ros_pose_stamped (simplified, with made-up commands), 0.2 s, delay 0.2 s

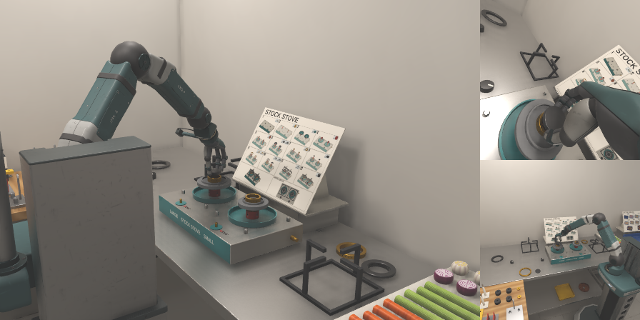R 347 -565 173, 0 0 -100, 43 -90 0, 46, tips 15 15 124, 24 76 125, 7 76 125. Base. Camera -1035 274 695, 79 -54 -29, -56 -83 1
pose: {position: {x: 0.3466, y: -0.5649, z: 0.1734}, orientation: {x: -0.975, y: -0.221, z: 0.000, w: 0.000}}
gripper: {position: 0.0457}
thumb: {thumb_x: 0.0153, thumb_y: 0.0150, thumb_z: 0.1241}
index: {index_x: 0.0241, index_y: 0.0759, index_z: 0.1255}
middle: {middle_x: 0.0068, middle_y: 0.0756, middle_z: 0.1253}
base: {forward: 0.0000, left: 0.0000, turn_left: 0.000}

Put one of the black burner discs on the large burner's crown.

pose: {position: {x: 0.3460, y: -0.5648, z: 0.1669}, orientation: {x: -0.975, y: -0.220, z: 0.002, w: 0.000}}
gripper: {position: 0.0311}
thumb: {thumb_x: 0.0156, thumb_y: 0.0266, thumb_z: 0.1225}
index: {index_x: 0.0231, index_y: 0.0704, index_z: 0.1253}
middle: {middle_x: 0.0068, middle_y: 0.0700, middle_z: 0.1238}
base: {forward: -0.0003, left: 0.0000, turn_left: 0.000}
